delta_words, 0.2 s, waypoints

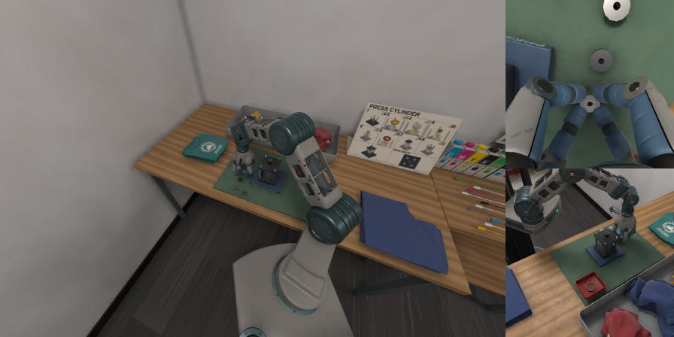R -46 695 574, 0 100 0, -59 0 81, 18, tips 0 -18 157, 18 0 157, 0 18 157, -18 0 157. Base. Camera 733, 0 76 65, 100 0 0

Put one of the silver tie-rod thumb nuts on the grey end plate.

R up 31 ccw 1 close 15t500511495i483500491m500482491r518500490 B500500500
